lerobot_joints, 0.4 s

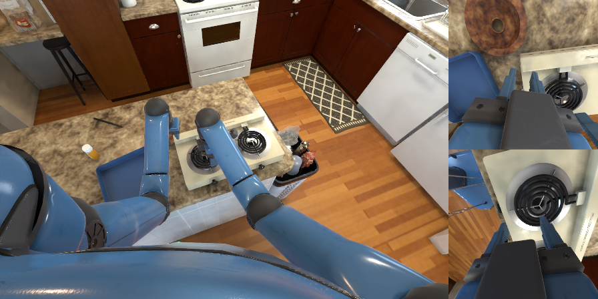R joints -42 33 71 0 -104 -79, 484 153 155, 1 0 -100, 85 52 1, 68. L joints 15 15 97 0 -100 -1, 548 343 146, 20 5 -98, 25 -97 0, 32. Torso joints 845. Base. Camera 96 14 866, 51 11 -85, 21 -98 0
{"right_j1.pos": -42.4, "right_j2.pos": 33.2, "right_j3.pos": 71.1, "right_j4.pos": 0.0, "right_j5.pos": -103.9, "right_j6.pos": -79.0, "right_grip.pos": 72, "left_j1.pos": 15.3, "left_j2.pos": 15.2, "left_j3.pos": 96.8, "left_j4.pos": 0.2, "left_j5.pos": -100.1, "left_j6.pos": -0.7, "left_grip.pos": 34, "t1.pos": 845.0, "forward.pos": 0.0, "left.pos": 0.0, "turn_left.pos": 0.0}

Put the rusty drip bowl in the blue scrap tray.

{"right_j1.pos": -39.5, "right_j2.pos": 30.7, "right_j3.pos": 80.5, "right_j4.pos": 0.0, "right_j5.pos": -111.2, "right_j6.pos": -81.9, "right_grip.pos": 72, "left_j1.pos": 22.2, "left_j2.pos": 27.8, "left_j3.pos": 76.0, "left_j4.pos": 0.4, "left_j5.pos": -92.0, "left_j6.pos": -1.9, "left_grip.pos": 67, "t1.pos": 844.9, "forward.pos": -0.2, "left.pos": -0.1, "turn_left.pos": 0.0}
